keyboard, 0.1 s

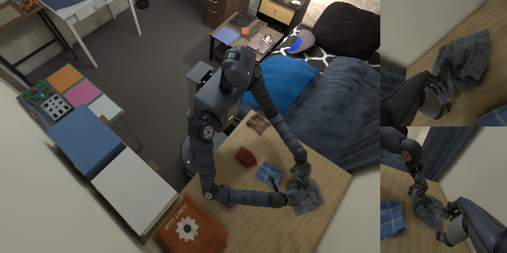R 503 1167 140, 21 98 4, 96 -21 16, 34, tips 15 22 124, 21 72 125, 4 71 125, -13 73 121, -27 75 110. L 648 1313 301, -7 99 7, -79 -10 60, 29, tips 15 -25 124, 22 -68 125, 4 -69 125, -12 -70 121, -28 -72 109. Base. Camera 1310, -3 90 44, 100 3 0

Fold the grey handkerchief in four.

L> d2 w3 i1 e1 l1 index 1 -1 1
